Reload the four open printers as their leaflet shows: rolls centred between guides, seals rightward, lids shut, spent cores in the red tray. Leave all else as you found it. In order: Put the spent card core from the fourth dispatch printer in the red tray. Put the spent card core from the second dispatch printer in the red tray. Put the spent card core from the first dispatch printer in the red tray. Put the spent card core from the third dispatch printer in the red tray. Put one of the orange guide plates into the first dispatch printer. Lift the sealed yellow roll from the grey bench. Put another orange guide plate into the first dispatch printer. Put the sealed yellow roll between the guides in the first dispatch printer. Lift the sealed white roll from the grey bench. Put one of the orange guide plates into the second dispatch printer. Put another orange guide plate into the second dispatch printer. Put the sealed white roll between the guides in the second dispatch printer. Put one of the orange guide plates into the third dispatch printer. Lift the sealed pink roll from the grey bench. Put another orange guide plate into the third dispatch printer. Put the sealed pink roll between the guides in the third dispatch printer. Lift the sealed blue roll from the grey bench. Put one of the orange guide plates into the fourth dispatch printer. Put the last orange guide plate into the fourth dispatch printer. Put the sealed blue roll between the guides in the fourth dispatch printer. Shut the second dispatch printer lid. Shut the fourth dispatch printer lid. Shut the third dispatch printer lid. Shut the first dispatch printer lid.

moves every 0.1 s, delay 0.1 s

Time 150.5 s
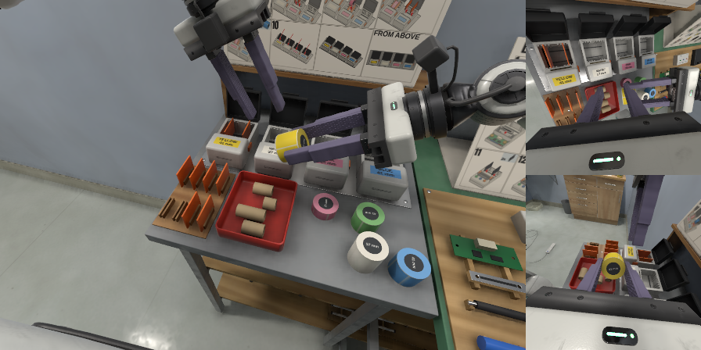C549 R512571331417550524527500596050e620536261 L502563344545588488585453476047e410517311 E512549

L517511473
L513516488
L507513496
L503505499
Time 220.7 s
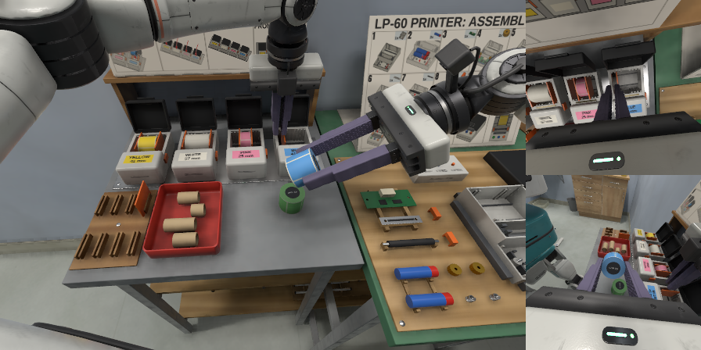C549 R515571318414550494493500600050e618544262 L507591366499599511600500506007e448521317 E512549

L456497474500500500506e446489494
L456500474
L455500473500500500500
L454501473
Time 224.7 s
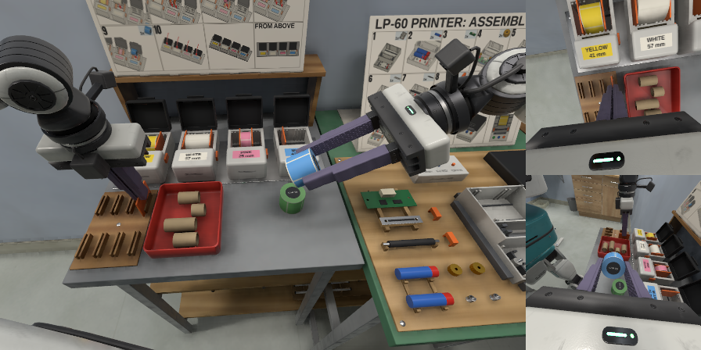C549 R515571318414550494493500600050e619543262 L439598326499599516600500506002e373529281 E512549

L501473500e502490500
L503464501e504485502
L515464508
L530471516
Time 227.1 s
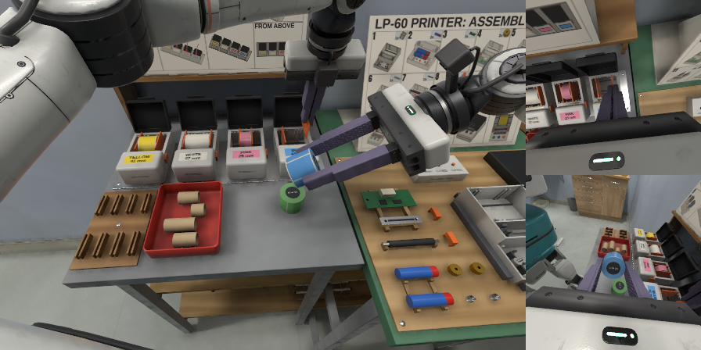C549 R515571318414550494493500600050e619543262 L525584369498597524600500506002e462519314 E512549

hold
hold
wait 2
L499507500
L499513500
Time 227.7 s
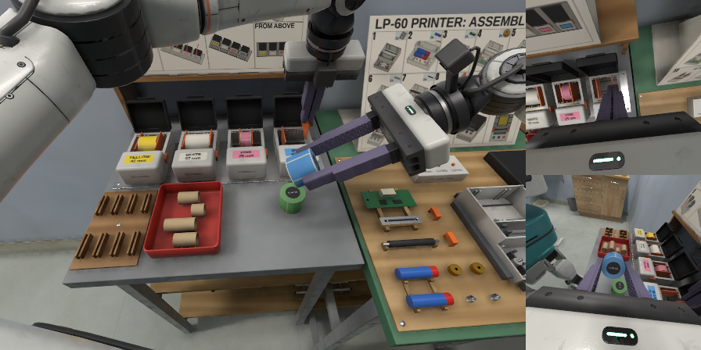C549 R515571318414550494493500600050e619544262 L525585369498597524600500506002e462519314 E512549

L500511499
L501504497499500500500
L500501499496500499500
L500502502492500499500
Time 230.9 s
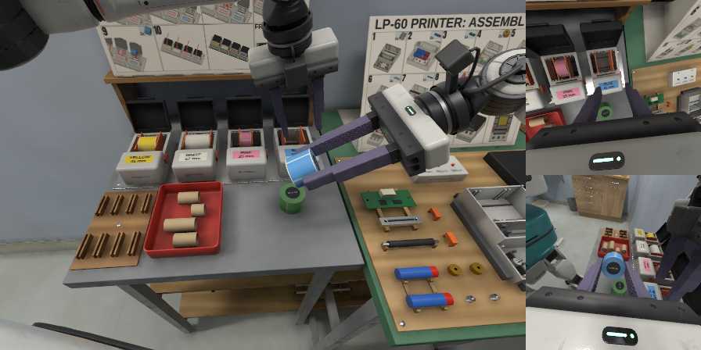C549 R515571318414550494493500600050e619544262 L519577350525596511596474505055e435516316 E512549

L490469461495502485500
L489472459496502486500e456500487
L489476457496501488500e460499485
L490486456497501492500
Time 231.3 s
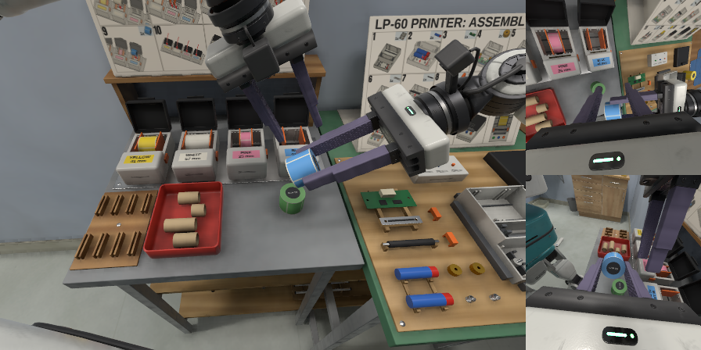C549 R515572318414550494493500600050e619544262 L514564333545589506589454505055e414516312 E512549

L491499458
L497509469
L505515486
L507515497
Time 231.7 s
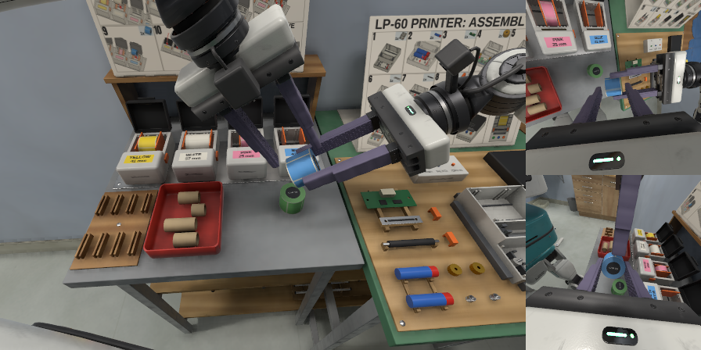C549 R515571318414550494493500600050e619544263 L512564318550587504586450505055e404516308 E512549

L504508500
L501502500
L500500500500500500474
hold
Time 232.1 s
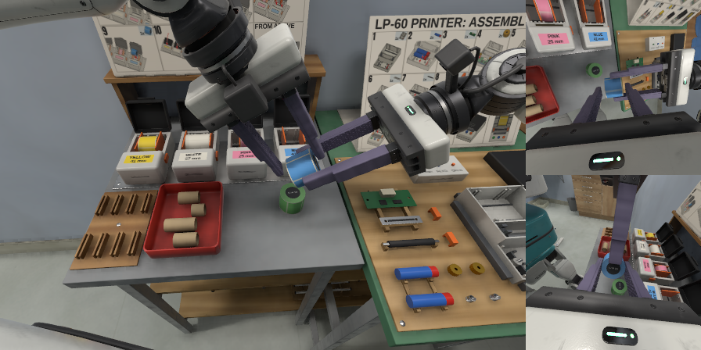C549 R515571318414550494493500600050e619544263 L514567318550587503587450505055e406518309 E512549

hold
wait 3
R500500500500500500516
hold
hold
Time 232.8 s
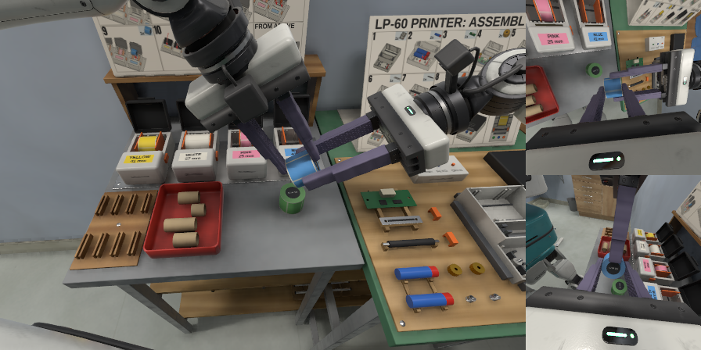C549 R515571318414550494493500600050e619544262 L514567318550587503586450505040e406518309 E512549

hold
R502499500
R510495501 L499497499
R518489501 L497493499
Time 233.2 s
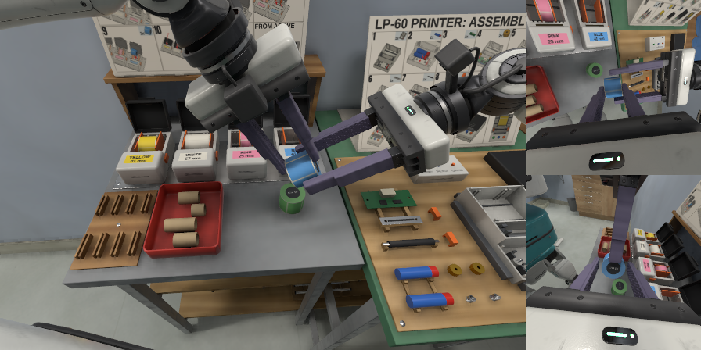C549 R515571318414550494493500600066e619544262 L514567318550587503587450506040e406518309 E512549

R526484501 L493487499
R528484502 L492486504500500501500
R519490502 L497497523501499505500e511493503
R506497500e502495497 L504511542503499510500e527494511
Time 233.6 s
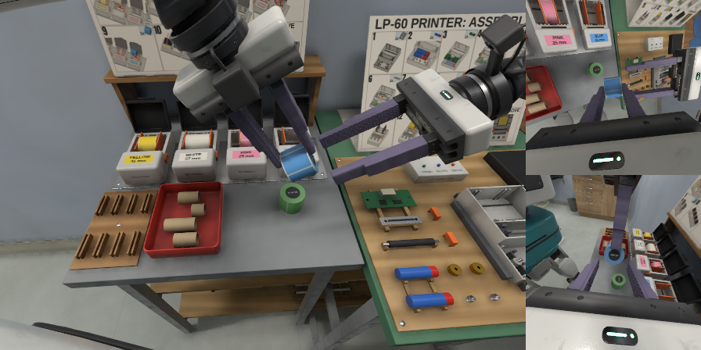C549 R525565319414550495494500600066e622542259 L511563319549587504587451506040e404516308 E512549

L507518550503499512500e536495514
L507518550504498512500
L507517550505498512500
L507518551505498512500
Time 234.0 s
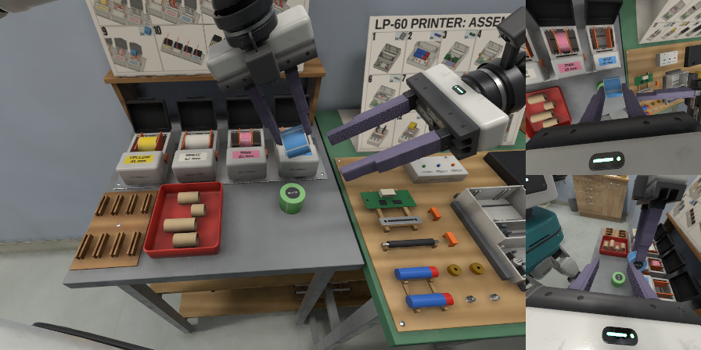C549 R527565319414550494493500600066e622540258 L513569338534594507594465505040e418514313 E512549

L507519551505498512500
L507519549505498512500e548503504
L506519543504499510500e546505502
L505517535504499508500
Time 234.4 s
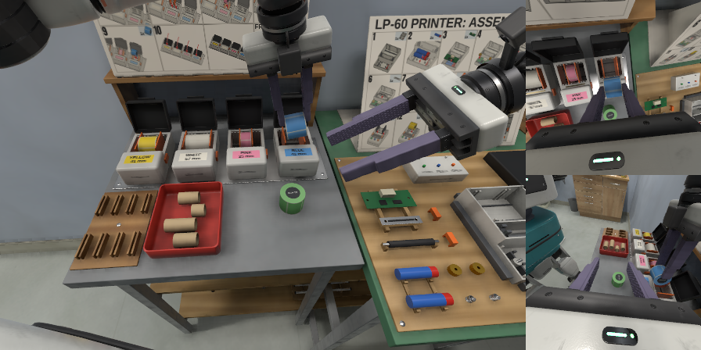C549 R527565319414550494493500600066e622540258 L516577359517598513598483506040e439516316 E512549

L503512520
L501507507
L500503501501500500500
hold
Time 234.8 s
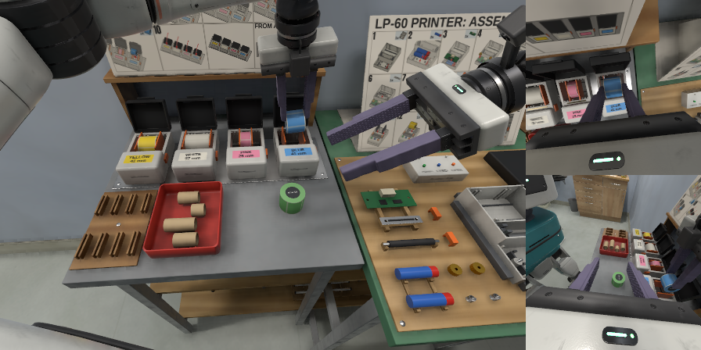C549 R527564319414550494493500600066e622540258 L518582369509598516599489507040e449518316 E512549

hold
L500500500
L500502500
L500504500
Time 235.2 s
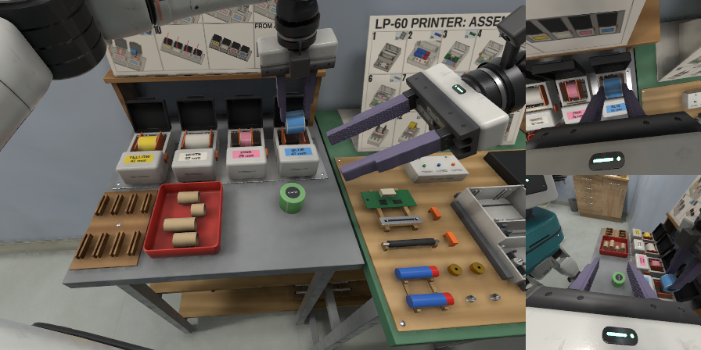C549 R527564319414550494493500600066e622540258 L518582369509598516599490507040e449518316 E512549

L500505500
L500504500
L498502500
L497501500500500501500
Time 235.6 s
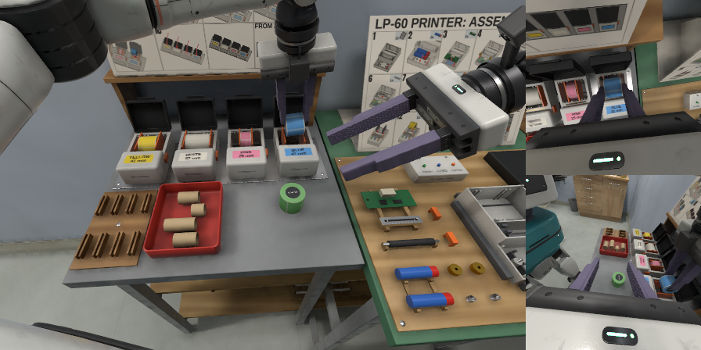C549 R527564319414550494493500600066e622540258 L518584369509598516599490507040e449519317 E512549

L500502500499500506500
L504503500499500510500
L504504500500500508500
L502506500
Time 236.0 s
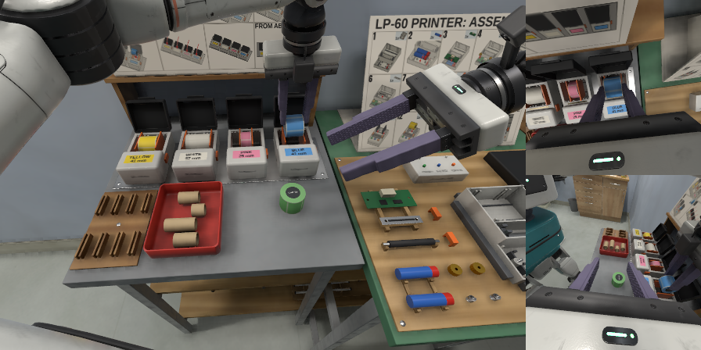C549 R527564319414550494493500600066e622540258 L518585369501599515600498507040e455520316 E512549

L500511500
L500516500
L501516500
L500513500
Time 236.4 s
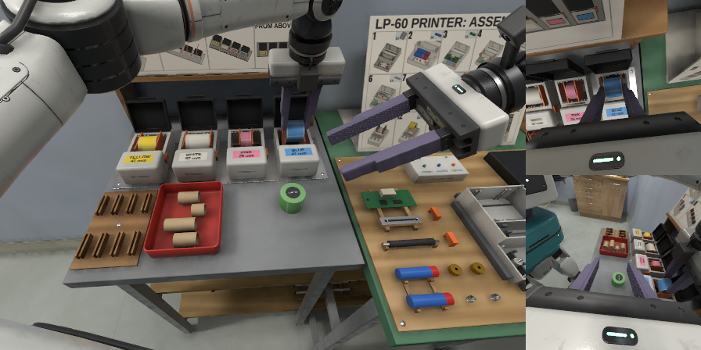C549 R527564319414550494493500600066e622540258 L518590369499599516600500506040e457522316 E512549

L500508500
L500505500
hold
hold
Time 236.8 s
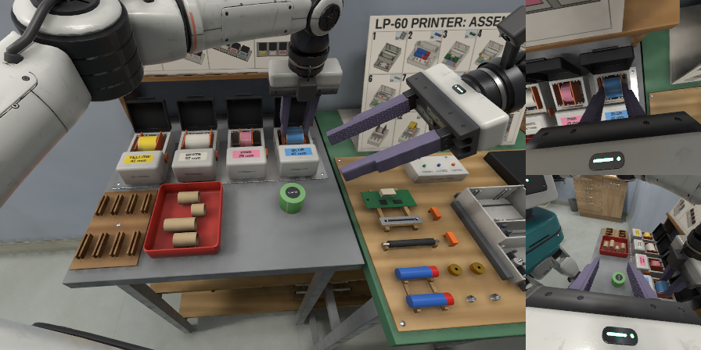C549 R527564319414550494493500600066e622540258 L518594369499599516600500506040e457524316 E512549

hold
L500500500500500500510
L500500500500500500507
hold
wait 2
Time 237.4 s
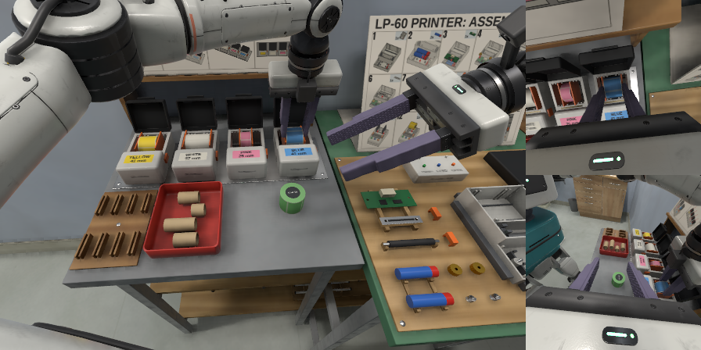C549 R527564319414550494493500600066e622540258 L518594369499599516600500506040e457524316 E512549

hold
R500501503503498498500 L500496500
R498504509507493494500 L500489500
R497506513510489491497 L491482500501500500500e490486500
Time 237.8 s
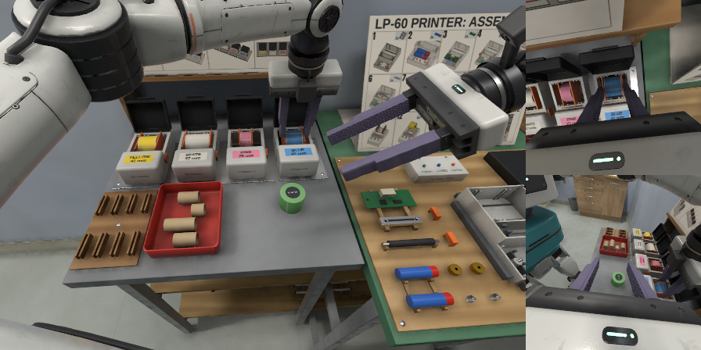C549 R527565319414551494492498600066e622540259 L518594369499599516600500506047e457524316 E512549

R496507514512488489500 L475478498504500500500e467478501
R497507513512489489500 L461481496506500500500
R497506514512489489500 L455488495506500501500
R497506515512489490496 L453493495506500501500
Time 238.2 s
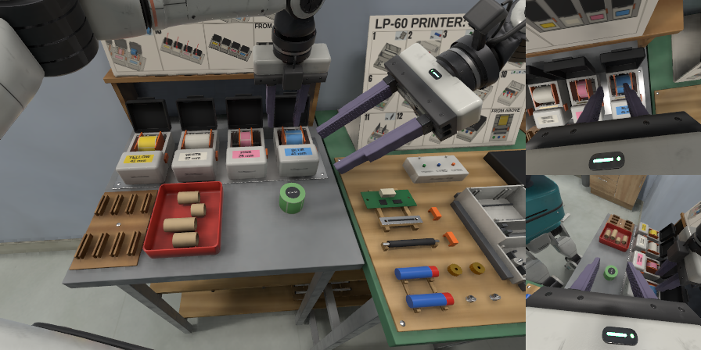C549 R526567325424564490474485595063e614536268 L509585368499598522600499506047e444517316 E512549

R497506515512489490500 L452495495507500501500
R497506514512489489500 L452495495507500501500e450491488
R498505514512489489500 L452495495506500501500e453492485
R498505515512488490496 L453494495506499501500
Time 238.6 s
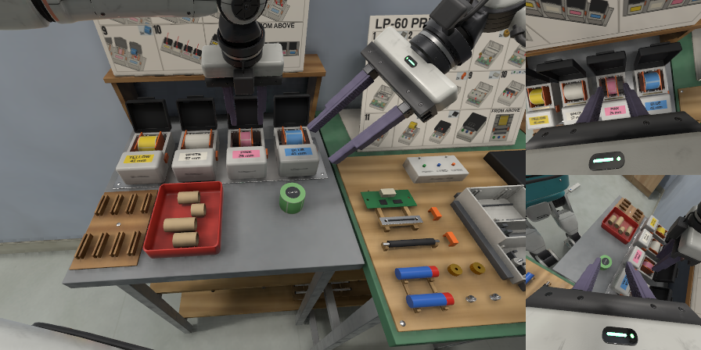C549 R524570331437577490455474585059e606532276 L488583366498595532600500506047e421513313 E512549

R498506516512488490500 L453495495507499501500
R497506516512489490500 L456495496507500501500
R498505516512489489500 L460496496505500501500
R498505516512489489497 L472496497504500501500
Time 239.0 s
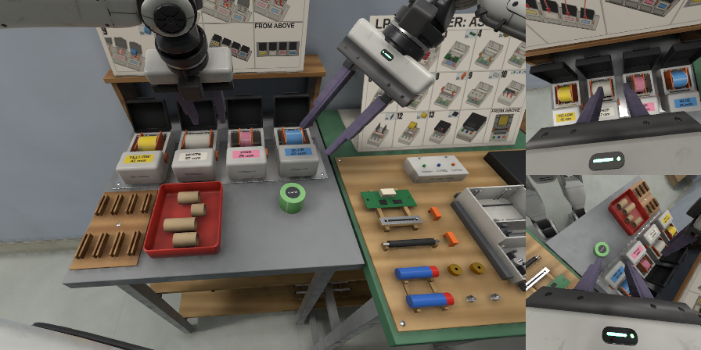C549 R523572338451587495436468570055e599528281 L468580364498591542600500506047e401513305 E512549

R498505516512489490500 L487499499
R498505516512489490500
R498504517512489490500
R497504517512489490496
